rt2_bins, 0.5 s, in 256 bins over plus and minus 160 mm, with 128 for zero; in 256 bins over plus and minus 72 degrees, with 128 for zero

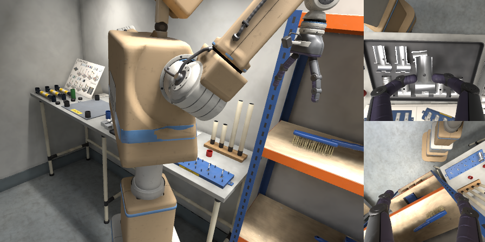R 364 -188 532, 0 0 -100, 0 100 0, 126, tips 0 -74 146, 0 74 147. L 55 556 87, -1 0 -100, -60 80 0, 26, tips 0 22 130, 0 -21 130. Base. Camera -172 -676 670, 35 85 -39, 94 -34 10

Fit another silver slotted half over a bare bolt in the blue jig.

0 128 128 128 128 128 128 0 128 128 128 128 128 128 179 56 124 128 127 127 231 128 128 128 128 128 128 128 128 128
